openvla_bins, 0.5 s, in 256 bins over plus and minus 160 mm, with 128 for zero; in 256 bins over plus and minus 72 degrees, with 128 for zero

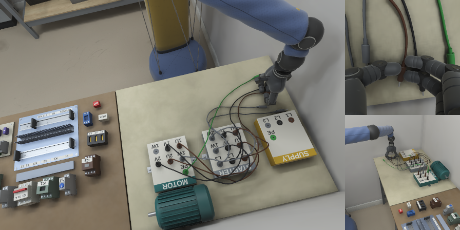R 417 -96 918, 10 34 93, -3 -94 35, 4, tips 0 -14 157, 15 13 159, -15 13 159. Camera 846, -9 -39 -92

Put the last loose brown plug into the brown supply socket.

123 101 45 120 151 156 0 128 132 126 128 125 126 128 125 127
